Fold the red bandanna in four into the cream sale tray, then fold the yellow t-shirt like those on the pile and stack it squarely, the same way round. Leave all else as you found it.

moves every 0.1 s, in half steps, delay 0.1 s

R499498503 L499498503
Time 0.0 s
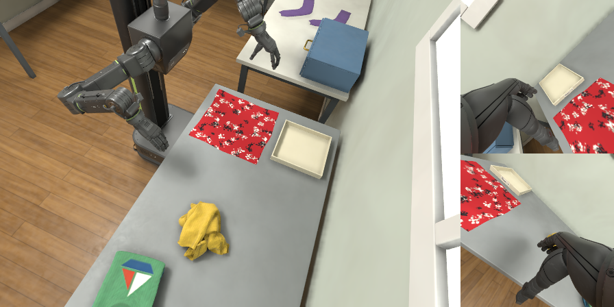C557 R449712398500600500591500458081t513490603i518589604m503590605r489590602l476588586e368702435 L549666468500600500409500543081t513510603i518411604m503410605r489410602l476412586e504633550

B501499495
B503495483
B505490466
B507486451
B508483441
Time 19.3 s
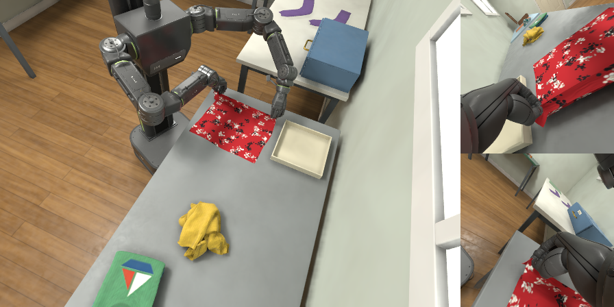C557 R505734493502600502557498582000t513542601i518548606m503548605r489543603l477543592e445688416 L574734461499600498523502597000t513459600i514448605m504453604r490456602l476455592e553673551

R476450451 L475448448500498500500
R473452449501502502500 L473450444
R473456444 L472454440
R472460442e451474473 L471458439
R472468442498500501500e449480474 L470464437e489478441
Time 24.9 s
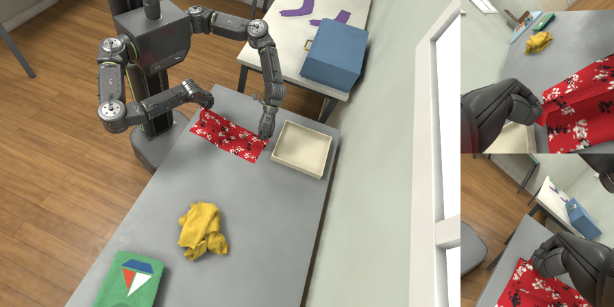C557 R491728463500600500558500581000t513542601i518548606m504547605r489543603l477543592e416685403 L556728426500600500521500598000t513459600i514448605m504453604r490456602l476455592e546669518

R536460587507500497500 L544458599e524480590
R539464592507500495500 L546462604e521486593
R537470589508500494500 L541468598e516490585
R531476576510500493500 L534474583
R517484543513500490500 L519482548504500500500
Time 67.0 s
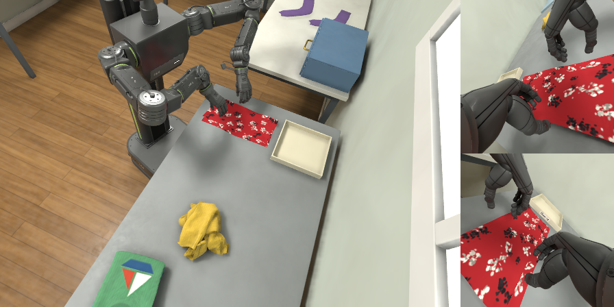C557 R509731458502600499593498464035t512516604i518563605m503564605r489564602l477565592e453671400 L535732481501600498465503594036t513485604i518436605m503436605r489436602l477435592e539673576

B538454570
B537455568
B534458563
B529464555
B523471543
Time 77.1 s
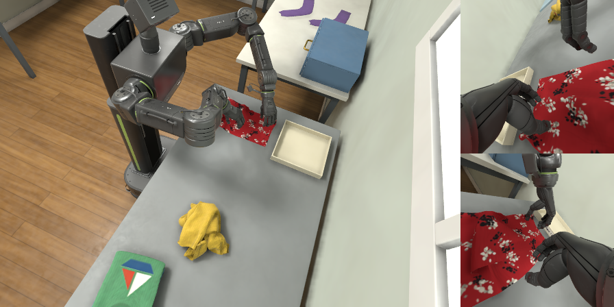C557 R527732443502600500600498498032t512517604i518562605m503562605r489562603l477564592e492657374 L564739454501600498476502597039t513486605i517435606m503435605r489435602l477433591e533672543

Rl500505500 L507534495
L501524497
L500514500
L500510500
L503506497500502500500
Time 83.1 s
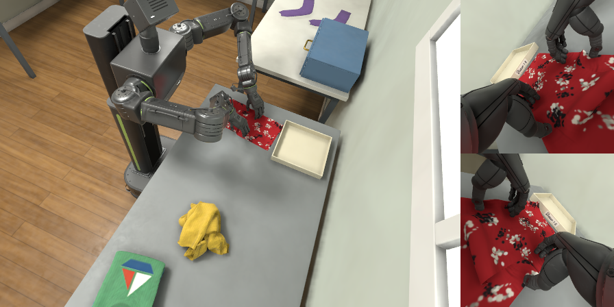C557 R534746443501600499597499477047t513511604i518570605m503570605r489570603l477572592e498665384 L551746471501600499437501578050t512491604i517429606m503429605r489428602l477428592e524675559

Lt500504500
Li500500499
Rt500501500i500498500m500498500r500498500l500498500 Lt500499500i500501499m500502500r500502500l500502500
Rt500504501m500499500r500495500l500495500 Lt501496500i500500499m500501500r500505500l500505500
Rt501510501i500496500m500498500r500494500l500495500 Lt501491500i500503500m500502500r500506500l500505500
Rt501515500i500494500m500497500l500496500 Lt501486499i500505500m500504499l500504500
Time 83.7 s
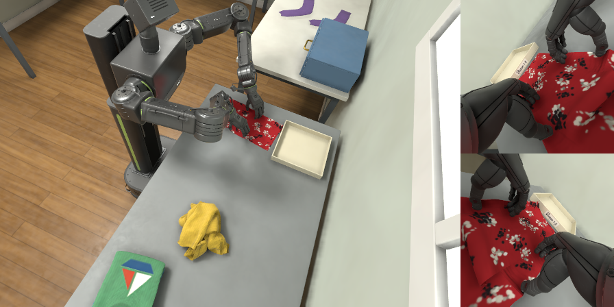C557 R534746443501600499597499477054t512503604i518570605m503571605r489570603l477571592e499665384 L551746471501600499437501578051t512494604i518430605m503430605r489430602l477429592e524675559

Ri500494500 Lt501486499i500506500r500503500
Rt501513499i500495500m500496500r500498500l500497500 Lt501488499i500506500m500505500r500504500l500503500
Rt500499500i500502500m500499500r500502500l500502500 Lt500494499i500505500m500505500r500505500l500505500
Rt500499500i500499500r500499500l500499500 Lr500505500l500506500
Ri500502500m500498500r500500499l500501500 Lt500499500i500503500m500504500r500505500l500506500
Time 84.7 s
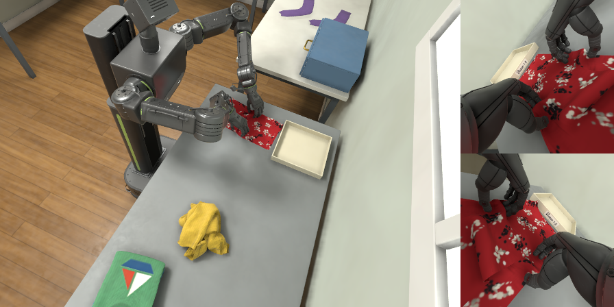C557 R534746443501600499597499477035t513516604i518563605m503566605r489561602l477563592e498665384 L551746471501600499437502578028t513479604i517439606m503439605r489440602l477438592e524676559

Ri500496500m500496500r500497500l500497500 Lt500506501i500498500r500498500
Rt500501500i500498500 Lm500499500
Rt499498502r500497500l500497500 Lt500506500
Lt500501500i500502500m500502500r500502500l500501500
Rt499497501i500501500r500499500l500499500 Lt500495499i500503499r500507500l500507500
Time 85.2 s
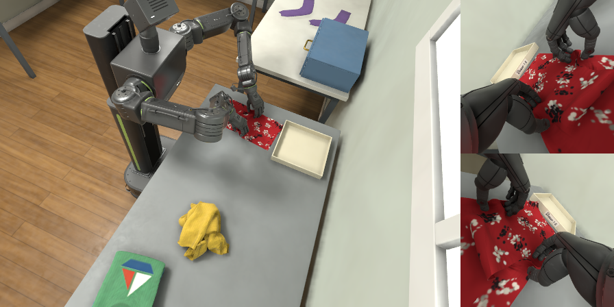C557 R534747443502600499597498477021t513526603i518557604m503562605r489557602l477559592e499665384 L551746471501600499437501578034t513483605i517437606m503437605r489437602l477435592e524675559

Rt499494501i500503501r500503500l500503500 Lt501489498i500505499m500503499
Rt499492501i500504501r500505500l500505500 Lt501486498i500506499m500503499
Rt500494502i500501501m500498501r500502500l500502500 Lt501489498
Rt500500501m500500501r500497500l500497500 Lt500493499i500504500m500503500r500502500l500502500
Rt501506499i500497499m500499499 Lt500496499i500503500m500503500r500503500l500503500
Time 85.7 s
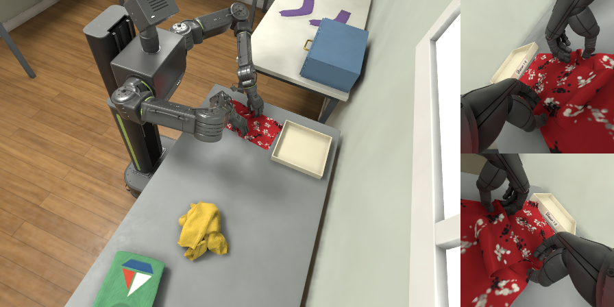C557 R534746443502600499597498477024t513523604i518559605m503561605r489560602l477562592e499665384 L551746471501600499437501578018t513472603i517443604m503441605r489443602l477442592e524676559

Rt501509498i500495499m500498499r500496500l500496500 Lt500499500i500502500
Ri500495499m500497499r500497500 Lt500499500i500502500m500502500r500503500l500503500
Rt500507498i500496499 Lm500502500
Rt500505499m500498500l501498500 Lt500501501r500502500l500502500
Ri500497500m500498500r500499500 Lt500497500i500503500m500502500
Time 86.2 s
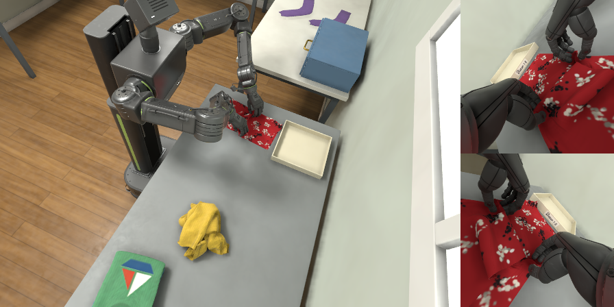C557 R534747443502600499597498477012t514532602i518554604m503558604r489554602l476557592e499665384 L551746471501600499437502578011t513469602i517446605m503444605r489447602l477446592e524676559

Lt500495499i500504499m500503500r500502500l500502500
Rt500502499i500498500m500498500r500498500l500498500 Lt500494498i500504499r500502500
Rt500503499i500497499m500497500 Li500504499m500503500r500502500l500502500
Rr500498500 Lt500497499r500502500l500502500
hold
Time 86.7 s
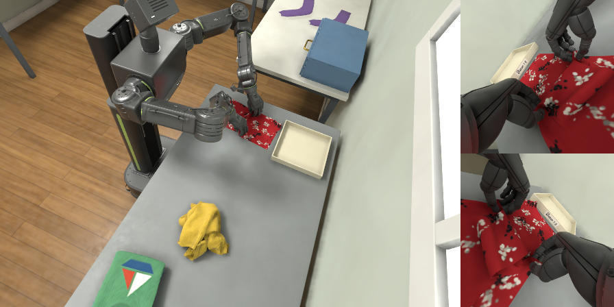C557 R534747443502600499597498478005t514536601i518550604m503556604r489552602l477554592e499665384 L551746471501600499437502578003t514464601i517450604m504448605r489450602l477448592e524676559

Rl500499500 Li500502500m500502500r500502500
Rr500499500 Lt500497500l500501500
Ll500501500
Li500503499m500502499r500501500l500502500
Lt500496499i500504499m500503499r500502500
Rt500502500 Ll500502500
Rm500499500
Ri500499500m500498500l500499500 Lt500496498r500502499
Rr500499500 Lm500501500
Ri500498500
Rt500502499l500499500
Rm500498500r500499500
Ri499498500
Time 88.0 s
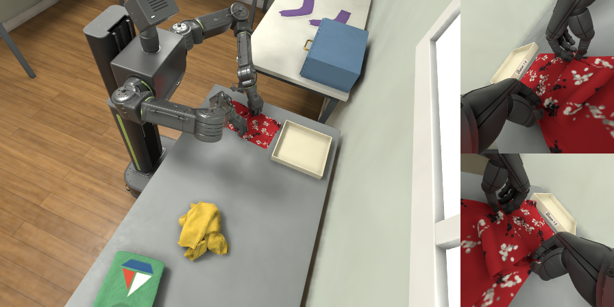C557 R534747443502600499597498478002t514537601i518549604m503554604r489549602l477551592e499665384 L551746471501600499437502578000t514464602i518451604m504452604r489454602l477452592e524676559

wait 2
R497494499t500503499i500498499l500499500 L497494499
R497488499e498488501 L497486499
R499482498r500499500e497486499 L497480499
R497478499m500499500e496480502 L497478499
R497478499e496486495 L497478499
R497478499e496488495 L497480499
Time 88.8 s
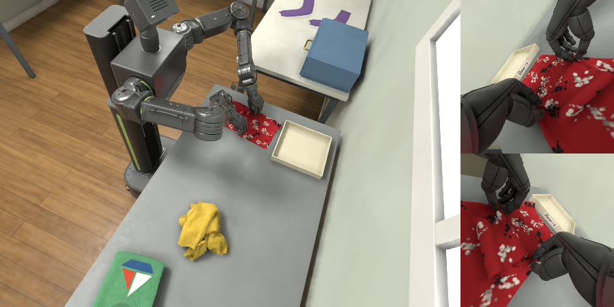C557 R534744443501600499597498477001t513537601i517549604m503553604r489549602l477550592e498663384 L551744471501600499437502578000t514464602i518451604m504452604r489454602l477452592e524674559

R499478498e496490495 L499478498
R499480498e496484500 L497478499
R497480499e496486500 L497478499
R497478499i500497500 L497478499
R497478499 L499478498
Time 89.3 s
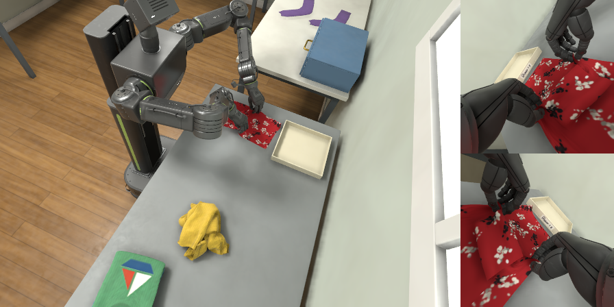C557 R534740443501600499597498477001t513537601i517549604m503552604r489548602l477550592e497660383 L551740471501600499437501578000t514464602i518451604m504452604r489454602l477452592e523673560

R499478498 L499480498
R501480497t500504499i500497499m500499500l500499500 L499480498
R501480497r500499500 L499478498
R502478499i500497499m500498500 L499478498
R502478499i500496499 L499478498
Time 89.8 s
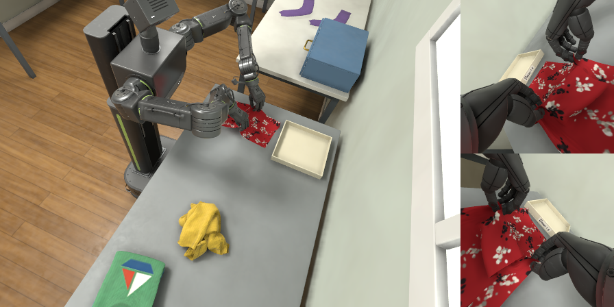C557 R534736443501600499597498478001t513537602i518549605m503552605r489548602l477550592e496658382 L552736471501600499437502578000t513464602i518451604m504452604r489454602l477452592e522671561

R501478497 L499480498
R503476497l500499500 L499476498
R503464497500498496500t500505498m500498499r500499500 L501464497497500497500
R505450496499498492500 L501450497493498494500
R507440495497496488500e482460493 L503440497492496492500e488482512
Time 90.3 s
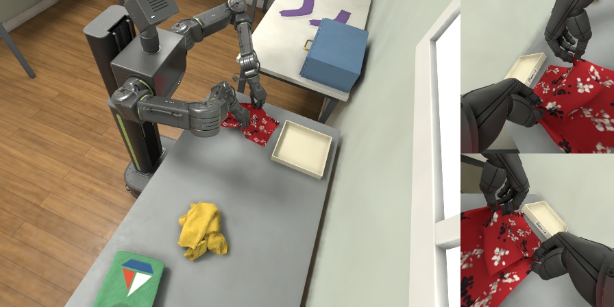C557 R535731443502600499597498478000t513537602i518549605m503552605r489547602l477549592e495655381 L552731471502600499437502578000t513464602i518451604m504452604r489454602l477452592e522669561

R509436491497496488500e478446499 L503436497492496492500e487480510
R513436490497494488500e473438503 L507438495492496492500e489482509
R515438489499494487500e472444501 L508440494490496493500e490484507
R517440490499494487500 L510442493490496491500
R517442490499494487500 L512442493490496491500
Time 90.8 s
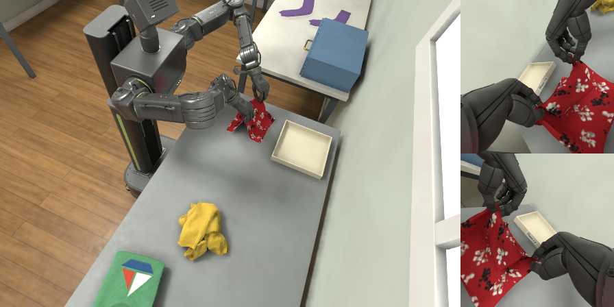C557 R538719441510599498598490481000t513537602i518549605m503551605r489546602l477548592e490645381 L554719470507600493435510576000t513464602i518451604m504452604r489454602l477452592e519666564

R521444488499496487500 L516444491490496491500
R524444485498496486500 L519444489491496491500
R528446483498494486500 L523446488491496489500
R529448483498494486500 L527446486491494489500
R533450481498494486500 L530448484489494490500
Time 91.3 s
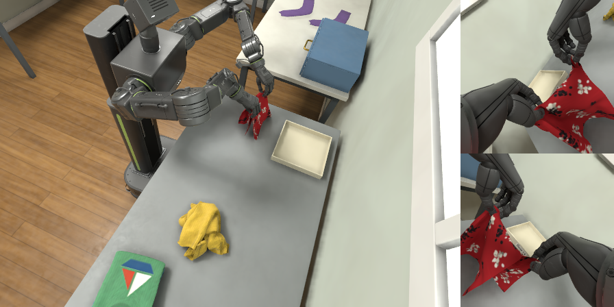C557 R543707439519598497597480485000t513537602i518549605m503551605r489546602l477548592e485639378 L558707468513598486434519573000t513464602i518451604m504452604r489454602l477452592e518664564

R535450480498496486500e482486488 L531450482490494491500
R539450479498496486500e484488489 L535452480490494491500
R539454479499496487500e486490489 L535454480491496491500
R528468483499496492500 L527466486494496492500
hold
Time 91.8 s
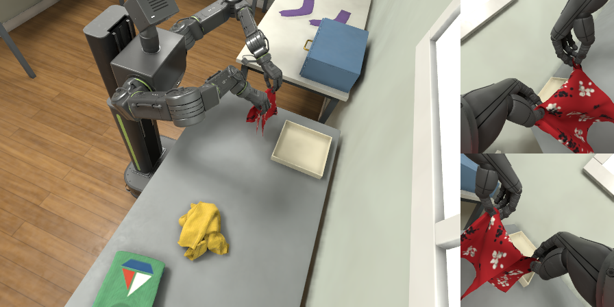C557 R550698435528596496595472488000t513537602i518549605m503551605r489546602l477548592e482637376 L564698465519596480433528569000t513464602i518451604m504452604r489454602l477452592e520661562

hold
hold
R497498499
hold
hold
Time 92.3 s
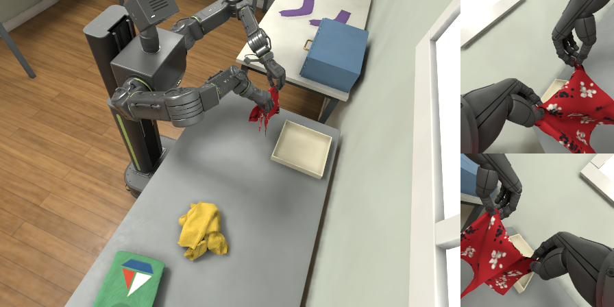C557 R553695434530595496595470490000t513537602i518549605m503551605r489546602l477548592e481637375 L567695463522595479433531567000t513464602i518451604m504452604r489454602l477452592e520661561

hold
hold
hold
hold
hold
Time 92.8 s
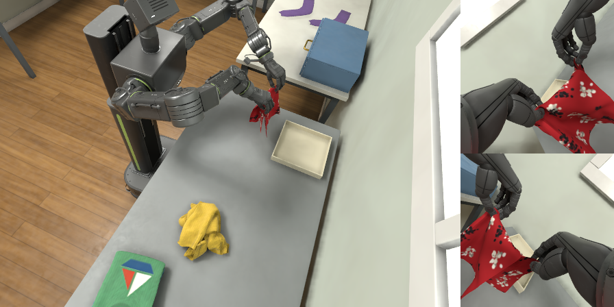C557 R553695434530595496595470490000t513537602i518549605m503551605r489546602l477548592e481637375 L567695463522595479433531567000t513464602i518451604m504452604r489454602l477452592e520661561

hold
hold
hold
hold
hold
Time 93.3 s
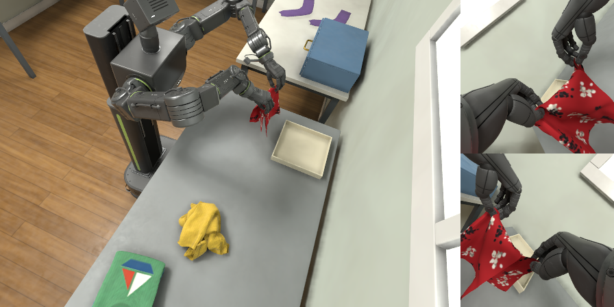C557 R553695434530595496595470490000t513537602i518549605m503551605r489546602l477548592e481637375 L567695463522595479433531567000t513464602i518451604m504452604r489454602l477452592e520661561

hold
hold
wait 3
R496512495502500504500 L495512493503502503500
R493526490501502508500 L494528487506502508500
R492538486501502513500 L493540484509502509500
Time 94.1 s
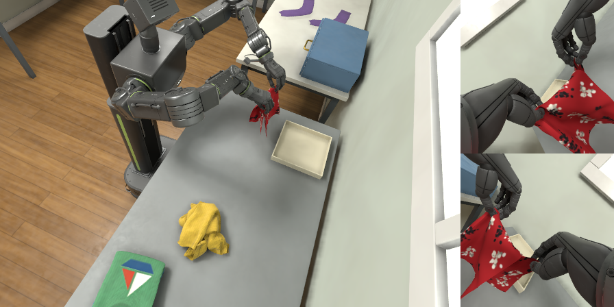C557 R553695434530595496595470490000t513537602i518549605m503551605r489546602l477548592e481637375 L567695463522595479433531567000t513464602i518451604m504452604r489454602l477452592e520661561

R491544484502504514500 L492542482511502510500e519494474
R489544485502504514500 L492542482511502510500e520494471
R489544485502504514500 L493542484511500510500e520496471
R489542485502504514500 L493544484511500510500e521498469
R491540484502502514500 L493542484510502509500
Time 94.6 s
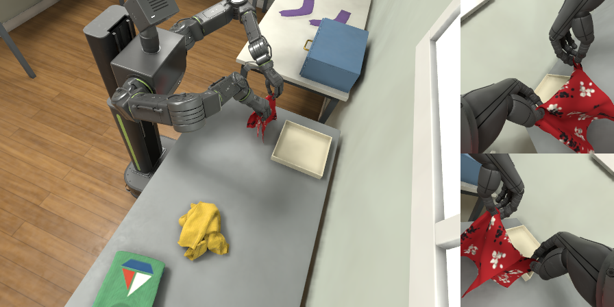C557 R552704431521598497597479487000t513537602i518549605m503551605r489546602l477548592e483640373 L566704460514598486432520570000t513464602i518451604m504452604r489454602l477452592e524660556

R493528488500502511500 L494528487507502506500
hold
L497504497501500502500
hold
hold
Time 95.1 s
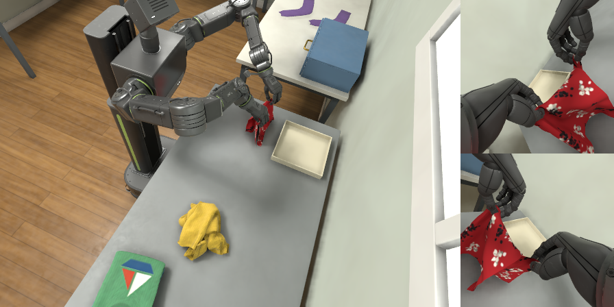C557 R550710429514599497598486486000t513537602i518549605m503551605r489546602l477548592e484643373 L565710458510599490432514572000t513464602i518451604m504452604r489454602l477452592e526660552

hold
hold
B506498502
B518494505
B531489509
L506504493 B540486511
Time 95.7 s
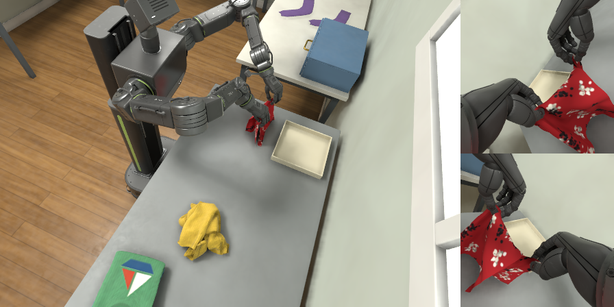C557 R552709429514599497598486487000t513537602i518549605m503551605r489546602l477548592e487643371 L567709458510599490431515571000t513464602i518451604m504452604r489454602l477452592e529660550

B544485512
B543486512
B536488510
B525492507
B511496504
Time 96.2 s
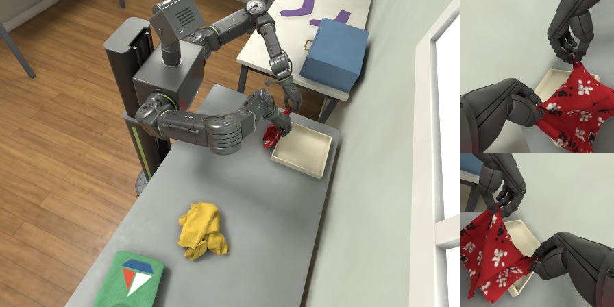C557 R574710419513599498599487491000t513537602i518549605m503551605r489546602l477548592e510643359 L588710448510599491428514568000t513464602i518451604m504452604r489454602l477452592e544660541

R493496503
hold
hold
hold
hold
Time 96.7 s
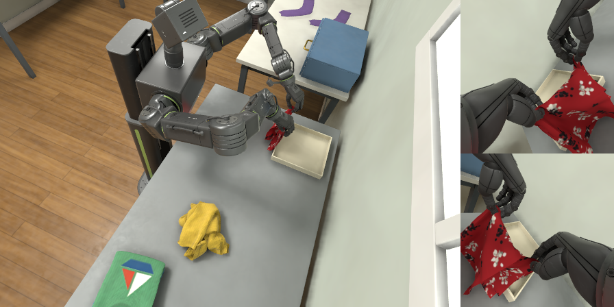C557 R575709419514599498599486491000t513537602i518549605m503551605r489546602l477548592e513643358 L588709448511599490428514567000t513464602i518451604m504452604r489454602l477452592e545660540

hold
hold
R496498500
hold
hold
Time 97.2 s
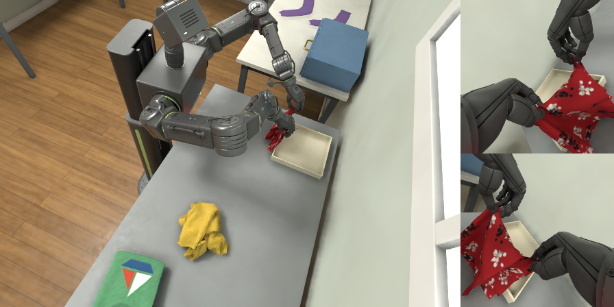C557 R576710418514599498599486491000t513537602i518549605m503551605r489546602l477548592e513643358 L589710448510599491427514567000t513464602i518451604m504452604r489454602l477452592e545660540

hold
R507512495501502502500 L507514495501500502500
R516526491 L516526491503498501500
R525538487502502504500 L525538487503498503500
R528540485502502504500 L530540484503496503500
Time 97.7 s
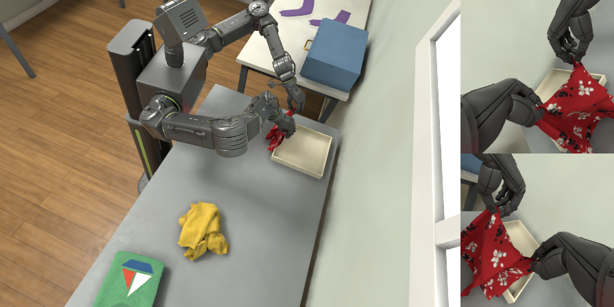C557 R577712418513599498599487491000t513537602i518549605m503551605r489546602l477548592e514644358 L590712447510599491427513567000t513464602i518451604m504452604r489454602l477452592e546661538

R530540484502504504500 L532540484503496503500
R530538484500504504500 L530536484503496503500
R530536484500504504500 L530534484
R532534484502504504500e516524511 L532534484503498503500
R534532483502504504500 L534534483503498503500
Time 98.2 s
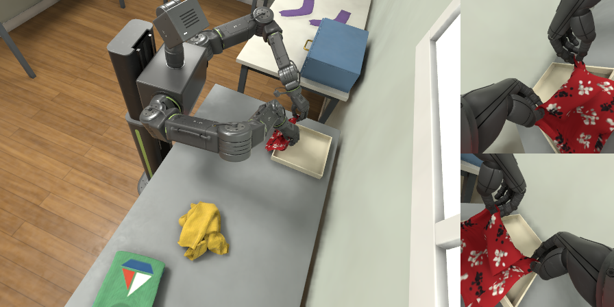C557 R583719415510600499599490489000t513537602i518549605m503551605r489546602l477548592e517650359 L596719445508600494426510566000t513464602i518451604m504452604r489454602l477452592e551664532

R536532482502502504500 L536532482503496503500
R538530481500502504500 L538530481502496504500e521508458
R538530481502504504500 L539528480502496504500
R540528482502504504500 L540528482503496503500
R540528482502504504500 L540526482503496503500
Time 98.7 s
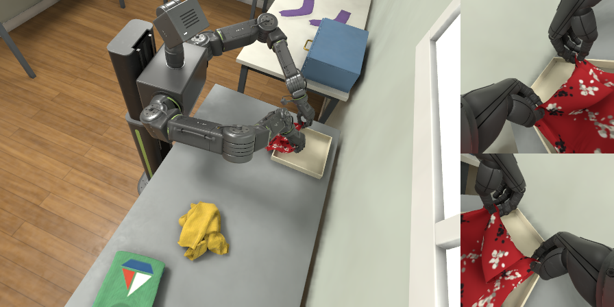C557 R591727411506600499599494486000t513537602i518549605m503551605r489546602l477548592e520655361 L604726441505600496424506565000t513464602i518451604m504452604r489454602l477452592e555666524

R539524480 L539524480
R539524480499502503500 L539524480503498501500
R542522481499502503500 L541522480503498501500
R542522481502502504500 L542522481503498503500
R544520481502502504500e515546513 L544520481
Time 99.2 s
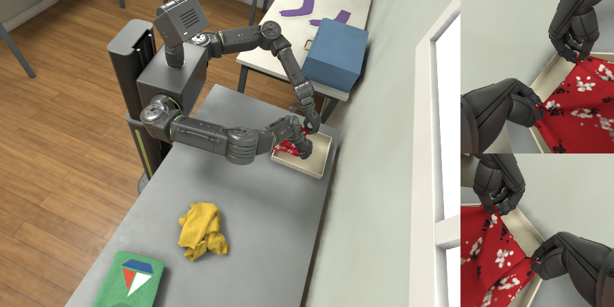C557 R600733407503600499599497484000t513537602i518549605m503551605r489546602l477548592e523661363 L614733437502600498422503563000t513464602i518451604m504452604r489454602l477452592e558669516

R543520479 L541520480501498502500
R543520479500502504500 L541520480501496502500
R541520480500502504500 L541520480503496503500
R541522480501502506500 L543522479504498505500
R541522480501502506500 L543522479505498507500
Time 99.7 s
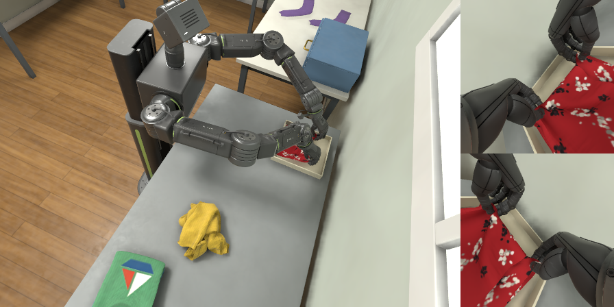C557 R610737403499600500599501483000t513537602i518549605m503551605r489546602l477548592e526670367 L623737433500600500421500562000t513464602i518451604m504452604r489454602l477452592e561674505

R543522479501500508500 L543522479505498507500
R539522480501500508500 L539520480507498506500
R527516486 L525516487
L510508493503498501500
hold
